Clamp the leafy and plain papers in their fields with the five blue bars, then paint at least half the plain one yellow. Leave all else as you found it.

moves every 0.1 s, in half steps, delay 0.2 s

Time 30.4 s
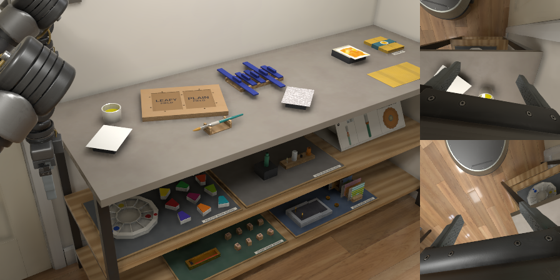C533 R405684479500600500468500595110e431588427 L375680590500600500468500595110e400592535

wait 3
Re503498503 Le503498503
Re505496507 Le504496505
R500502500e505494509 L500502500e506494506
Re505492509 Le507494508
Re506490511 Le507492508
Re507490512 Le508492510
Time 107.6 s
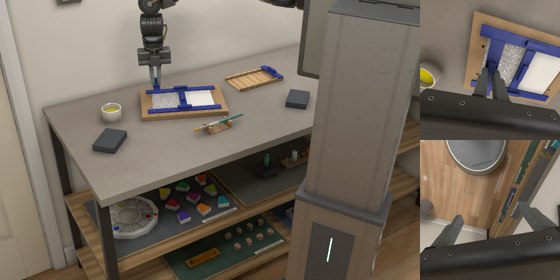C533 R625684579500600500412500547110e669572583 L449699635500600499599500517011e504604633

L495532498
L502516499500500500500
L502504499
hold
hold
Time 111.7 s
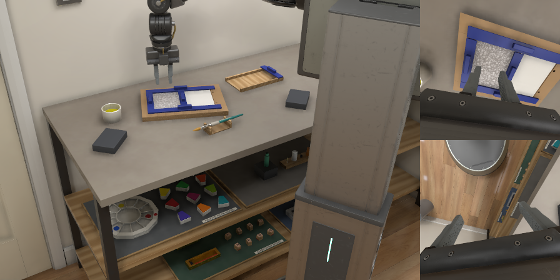C533 R625684579500600500412500547110e669572583 L464697643500600501598500521035e519603640

L592498548499492498500
L592498550500490500500
L591498552500490500500
L591498552500492500500e575492507
L592498550500492500500
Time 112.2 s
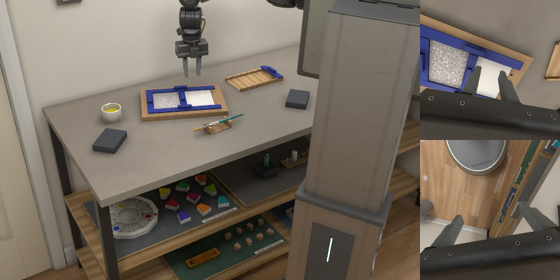C533 R625684579500600500412500547110e669572583 L489697657500600500596500530035e541599645

L592498550500492500500
L590498550500492500500
L591498552500490500500
L589496551500490500500
L590496550500492500500
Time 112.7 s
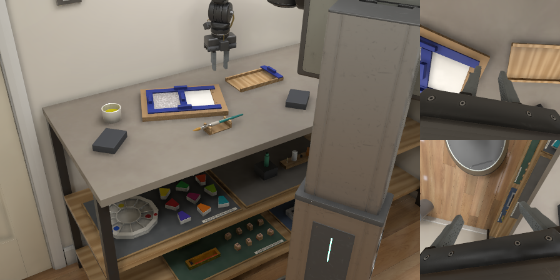C533 R625684579500600500412500547110e669572583 L514696671500600500593500538035e560596644

L590498550500492500500
L592498550500492500500
L590498548502492499500
L590498550502492499500
L589498551500492500500
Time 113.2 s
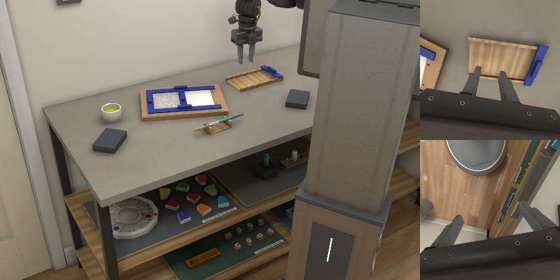C533 R625684579500600500412500547110e669572583 L539696685500600500589500545035e571593643

L583496547500492500500
L570498541502492499500
L553498530502494499500
L535498519e494516502
L516500509
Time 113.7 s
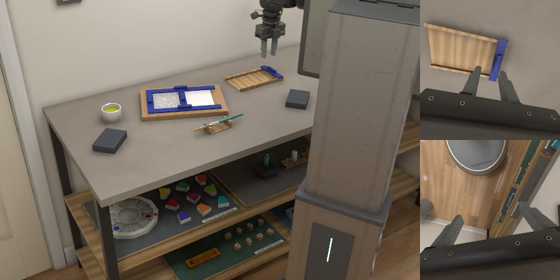C533 R625684579500600500412500547110e669572583 L560695696499600500586500551035e572594642

hold
hold
hold
L500514500499498498500
L499530498
L499544498e480548499
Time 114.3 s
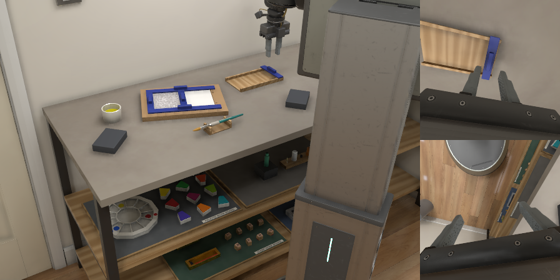C533 R625684579500600500412500547110e669572583 L563695697500600501586500551035e570597642

L499552498
L499548496
L502538499
L500528500500500500500
L500522500
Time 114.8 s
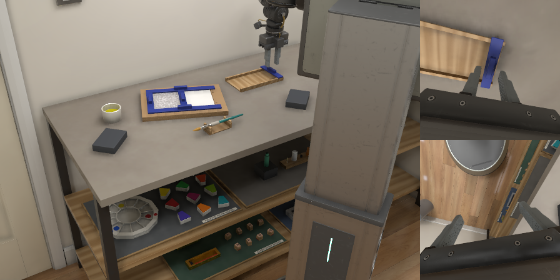C533 R625684579500600500412500547110e669572583 L562708697500600500585500552035e564609641

L500512500
hold
hold
hold
hold
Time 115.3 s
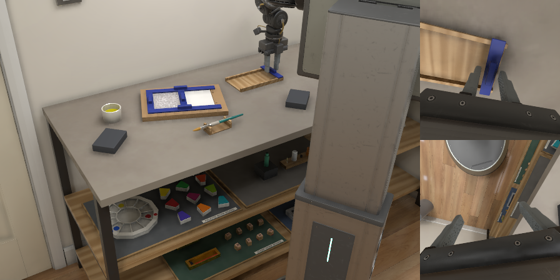C533 R625684579500600500412500547110e669572583 L562712697500600500585500552035e561612641

L500500500500500500465
hold
hold
hold
hold
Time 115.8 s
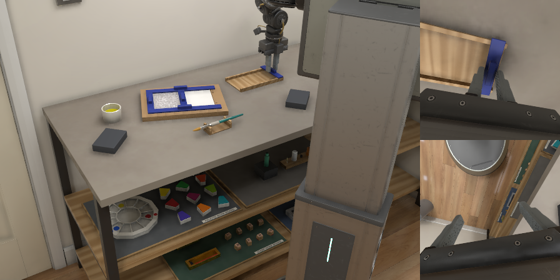C533 R625684579500600500412500547110e669572583 L562712697501600500585500552012e560612641

hold
L502496499
L502478499
L499458498
L491436488498502501500
L479426476498504501500
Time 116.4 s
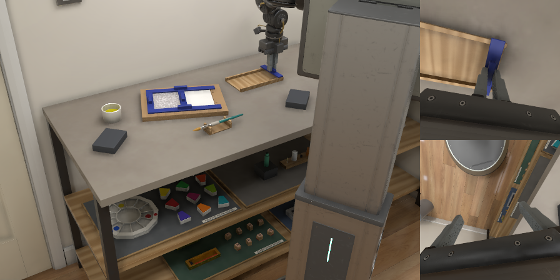C533 R625684579500600500412500547110e669572583 L562709697501600500585499552011e565607642

L456448454501508502500
L434476435501512502500
L423494428498516501500
L420498427498516501500
L422502424500514500500
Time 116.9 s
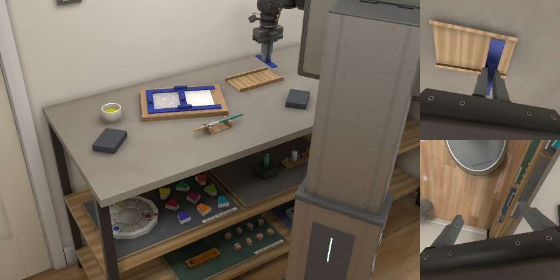C533 R625684579500600500412500547110e669572583 L551696686500600501589500546011e579597640

L423500423500514500500
L424500425498516501500
L422500426498516501500
L422500426498516501500e463508509
L424502425500516500500e452498513
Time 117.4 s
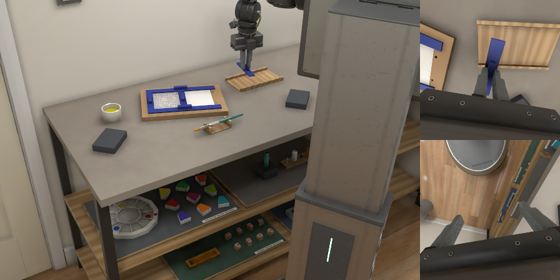C533 R625684579500600500412500547110e669572583 L530696666500600500595500532011e576601640

L424500425500514500500e443500514
L427502428498514501500e437496514
L442520445498512501500e441510508
L458540460500508500500e458530500
L477544478
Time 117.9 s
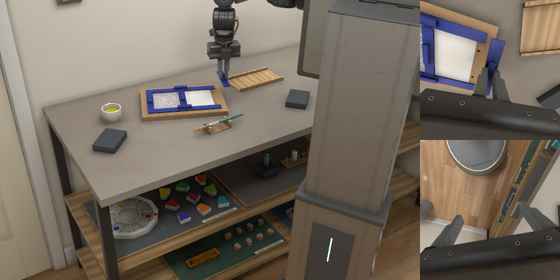C533 R625684579500600500412500547110e669572583 L509697646500600500598500519011e562602643

L496534495500502500500
L502518499
hold
hold
L500500500
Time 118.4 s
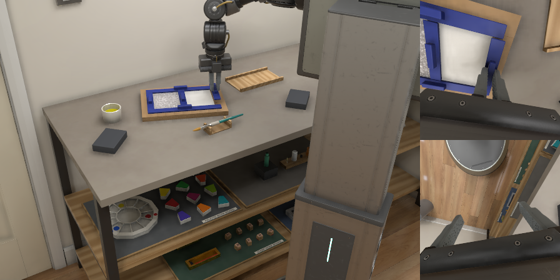C533 R625684579500600500412500547110e669572583 L505706642500600500599500516011e558608642

hold
L498506501
L498512501
L498516501
L499516498
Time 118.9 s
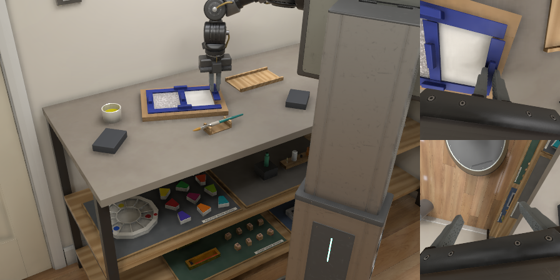C533 R625684579500600500412500547110e669572583 L505707642500600500599500516011e558609642

L499514498501500502500
L500512500
L500510500
L500508500
hold
